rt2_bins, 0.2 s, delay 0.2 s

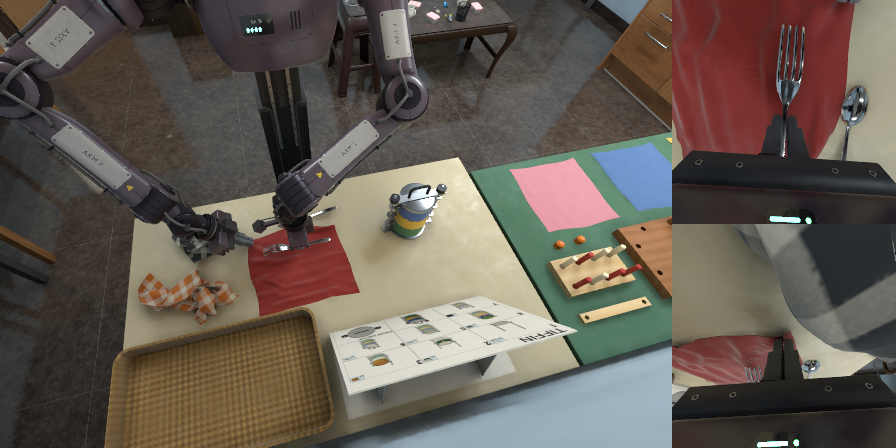R 356 -186 22, 0 57 -82, -100 0 -1, 1. L 407 -44 37, 0 0 -100, -100 1 0, 7. Base. Camera 827 -47 844, -49 13 -86, 24 97 1

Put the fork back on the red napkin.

0 128 128 128 128 128 128 255 128 128 128 128 128 128 255 128 128 128
